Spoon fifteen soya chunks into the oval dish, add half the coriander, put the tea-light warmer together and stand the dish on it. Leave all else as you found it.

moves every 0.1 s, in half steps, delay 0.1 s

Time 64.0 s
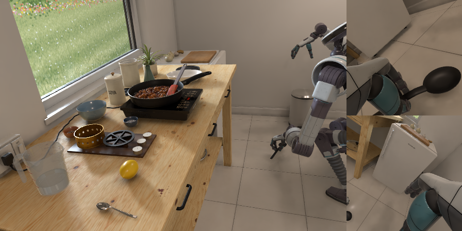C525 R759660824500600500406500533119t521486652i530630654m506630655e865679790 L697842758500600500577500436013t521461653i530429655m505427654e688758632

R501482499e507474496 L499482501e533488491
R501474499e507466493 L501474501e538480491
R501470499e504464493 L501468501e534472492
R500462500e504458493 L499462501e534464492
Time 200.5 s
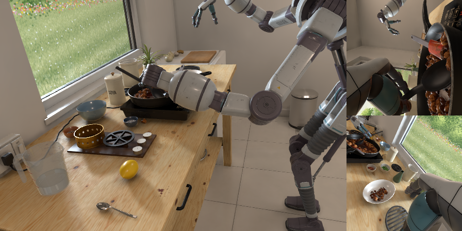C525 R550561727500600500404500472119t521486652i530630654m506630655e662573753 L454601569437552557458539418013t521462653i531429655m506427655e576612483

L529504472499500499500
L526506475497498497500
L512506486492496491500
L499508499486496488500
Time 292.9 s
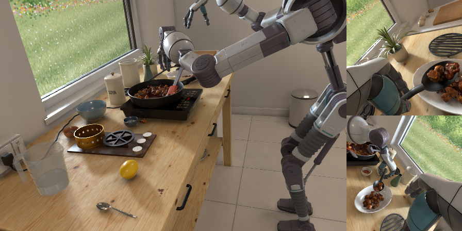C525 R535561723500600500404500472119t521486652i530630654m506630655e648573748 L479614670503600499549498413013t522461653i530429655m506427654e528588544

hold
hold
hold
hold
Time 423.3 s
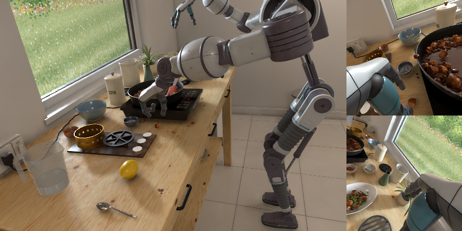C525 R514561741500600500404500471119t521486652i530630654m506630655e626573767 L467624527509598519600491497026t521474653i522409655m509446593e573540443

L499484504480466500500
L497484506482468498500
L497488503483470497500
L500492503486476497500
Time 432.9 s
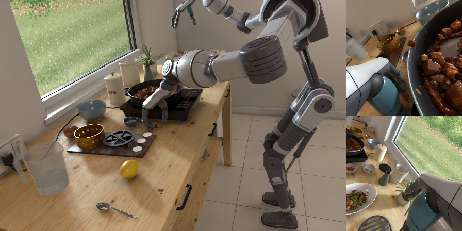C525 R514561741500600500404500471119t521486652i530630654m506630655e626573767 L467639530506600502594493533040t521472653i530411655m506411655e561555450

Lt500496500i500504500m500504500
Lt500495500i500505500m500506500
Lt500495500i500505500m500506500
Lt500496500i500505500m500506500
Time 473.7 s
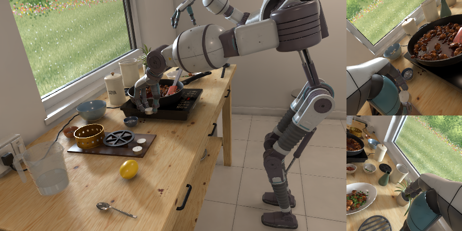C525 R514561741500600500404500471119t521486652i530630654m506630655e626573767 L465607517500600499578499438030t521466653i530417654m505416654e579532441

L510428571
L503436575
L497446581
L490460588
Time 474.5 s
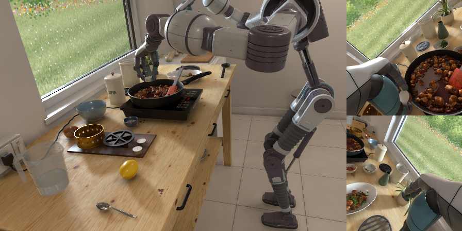C525 R514561741500600500404500471119t521486652i530630654m506630655e626573767 L463587551500600499578499437030t522467653i530417655m506416655e555551452

L466502608e410560574
L464504607
L464500607
L464498607501502501500
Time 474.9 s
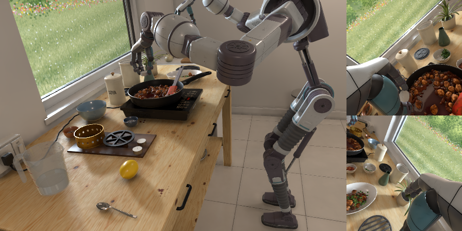C525 R514561741500600500404501471119t521486652i530630654m506630655e626573767 L455586574501600499578499437030t522467653i530417655m506416655e536563469

L464500607
L464502607
L464502607
L466502608e439512595
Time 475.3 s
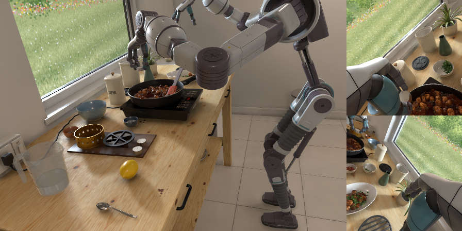C525 R514561741500600501404500471119t521486652i530630654m506630655e626573767 L448586596501600500577499437030t522467653i530417655m506416655e522569489

L464504607499502501500e443506594
L462508601e452506591
L460516594
L461526586
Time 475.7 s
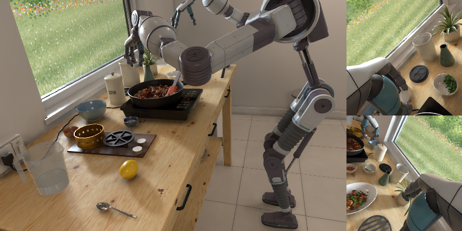C525 R514561741500600500404500471119t521486652i530630654m506630655e626573767 L440588618501600499577498436030t522467653i530417655m506416655e511570509

L459538576
L457552567
L454562559
L454576550
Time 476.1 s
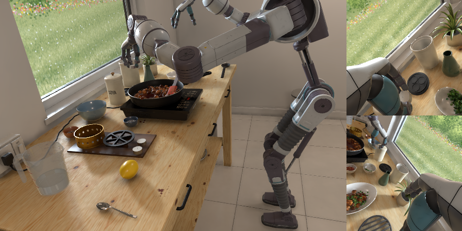C525 R514561741500600500404500471119t521486652i530630654m506630655e626573767 L431596634502600499577498436030t522467653i530417655m506416655e507574525

L451584542
L450592535e499526545
L449596530501502504500e501526547
L450594529e502528548
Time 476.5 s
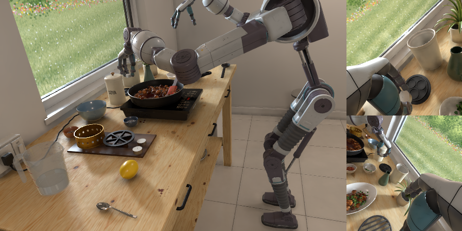C525 R514561741500600500404500471119t521486652i530630654m506630655e626573767 L421613643501600499577498436030t522467653i530417655m506416655e506579536

L454590528e504526550
L464572521
L474550514t500489497
L484528504
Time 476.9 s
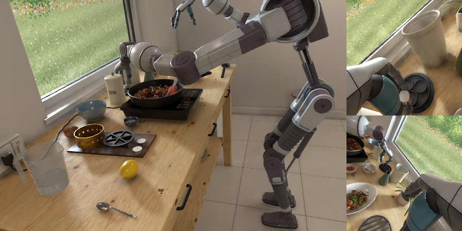C525 R514561741500600500404500471119t521486652i530630654m506630655e626573767 L413629649501600499576499435030t522467653i530417655m506416655e506583546

hold
L499502496
hold
hold
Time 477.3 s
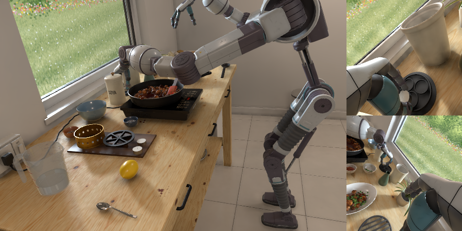C525 R514560741500600500404500471119t521486652i530630654m506630655e626573767 L412632649500600499576500435030t522467653i530417655m506416655e506584546

hold
hold
hold
hold
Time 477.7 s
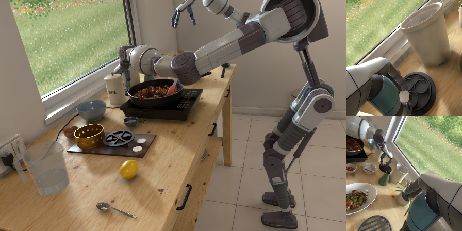C525 R514561741500600500404500471119t521486652i530630654m506630655e626573767 L412632649500600499576500435030t522467653i530417655m506416655e506584546

hold
hold
hold
hold
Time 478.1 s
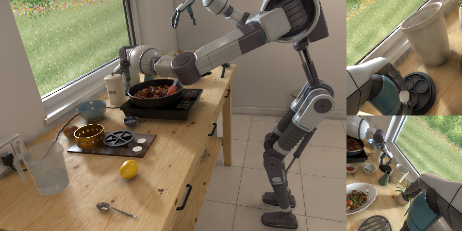C525 R514561741500600500404500471119t521486652i530630654m506630655e626573767 L412632649500600499576500435030t522467653i530417655m506416655e506584546

hold
hold
hold
hold
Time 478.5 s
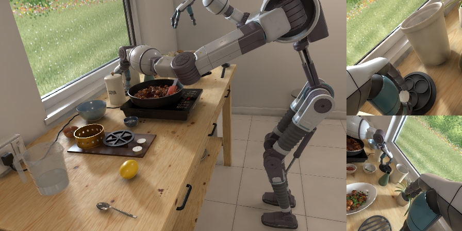C525 R514561741500600500404500471119t521486652i530630654m506630655e626573767 L412632649500600499576500435030t522467653i530417655m506416655e506584546

hold
hold
hold
hold
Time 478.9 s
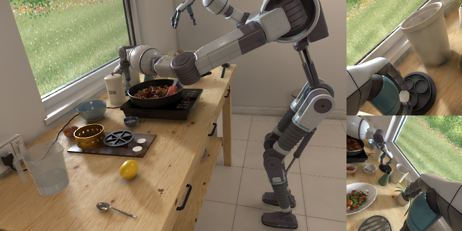C525 R514561741500600500404500471119t521486652i530630654m506630655e626573767 L411632649500600499576500435030t522467653i530417655m506416655e506584546

hold
hold
hold
hold
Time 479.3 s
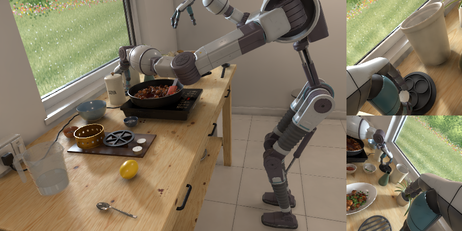C525 R514561741500600500404500471119t521486652i530630654m506630655e626573767 L411632649500600499576500435030t522467653i530417655m506416655e506584546

hold
hold
L500502500
L503510506
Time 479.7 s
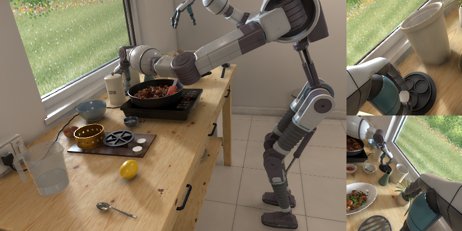C525 R514561741500600500404500471119t521486652i530630654m506630655e626573767 L411632649500600499576500435030t522467653i530417655m506416655e506584546

L507518510
L506520509
L503516506
hold
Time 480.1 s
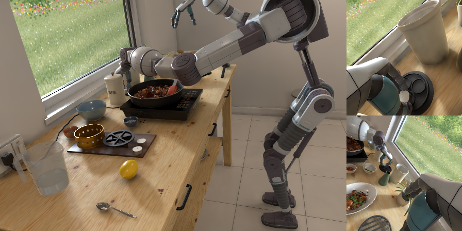C525 R514561741500600500404500471119t521486652i530630654m506630655e626573767 L412635651500600499576500435030t522467653i530417655m506416655e507585547

hold
hold
L500500500
hold
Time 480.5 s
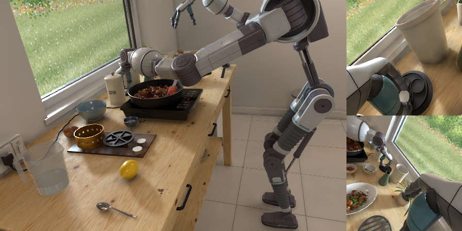C525 R514560741500600500404500471119t521486652i530630654m506630655e626573767 L412636651500600499576500435030t522467653i530417655m506416655e507586547

hold
hold
hold
hold
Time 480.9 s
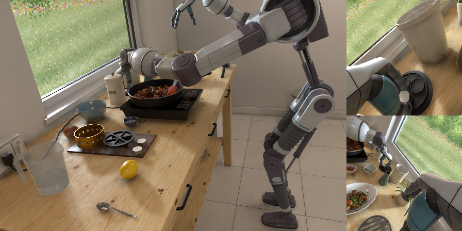C525 R514561741500600500404500471119t521486652i530630654m506630655e626573767 L412636651500600499576500435030t522467653i530417655m506416655e507586548

L500502500
L500504500t499490498m500505498
L500506500
L500506500
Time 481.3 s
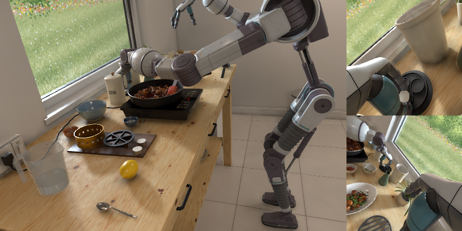C525 R514561741500600500404500471119t521486652i530630654m506630655e626573767 L412636651500600500576500435030t522467653i530417655m506416654e507586548

L500500500
hold
hold
hold
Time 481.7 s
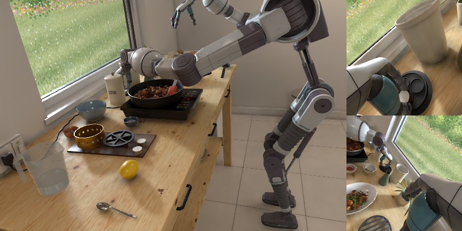C525 R514561741500600500404500471119t521486652i530630654m506630655e626573767 L412636651500600499576500435030t521467653i530418655m506416654e507586548

hold
hold
hold
hold
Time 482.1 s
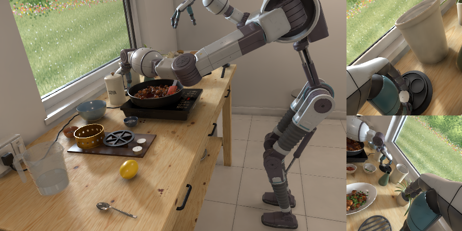C525 R514561741500600500404500471119t521486652i530630654m506630655e626573767 L412636651500600499576500435030t521467653i530418655m506416654e507586548

hold
hold
hold
Lt501489497i500507498
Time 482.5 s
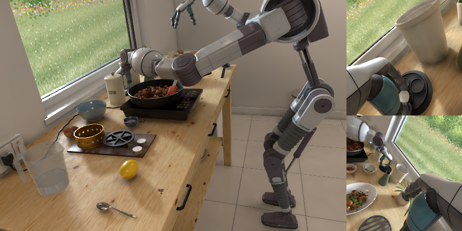C525 R514561741500600500404500471119t521486652i530630654m506630655e626573767 L412636651500600499576500435030t521467653i530418655m506416654e507586548

hold
hold
hold
hold
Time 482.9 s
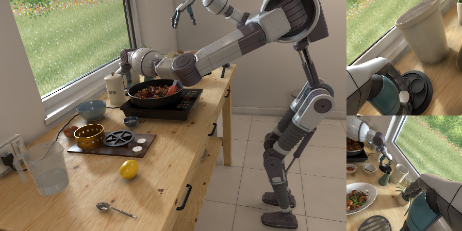C525 R514561741500600500404500471119t521486652i530630654m506630655e626573767 L412636651500600499576500435030t521467653i530418654m506416654e507586548

hold
hold
hold
hold
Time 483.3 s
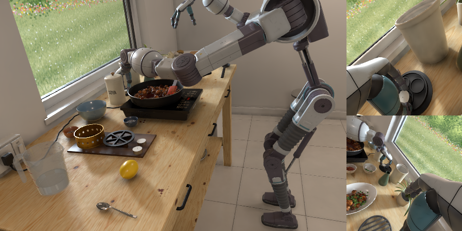C525 R514561741500600500404500471119t521486652i530630654m506630655e626573767 L412636651500600499576500435030t521467653i530418654m506416654e507586548

hold
hold
hold
hold
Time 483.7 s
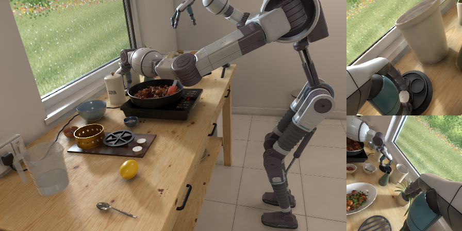C525 R514561741500600500404500471119t521486652i530630654m506630655e626573767 L412636651500600499576500435030t521467653i530418654m506416654e507586548

hold
hold
hold
hold
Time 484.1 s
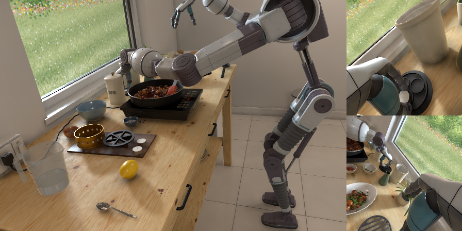C525 R514561741500600500404500471119t521486652i530630654m506630655e626573767 L412636651500600499576500435030t521467653i530418654m506416654e507586548

hold
Lt502489498
hold
Lt501494499i500504499m500502499
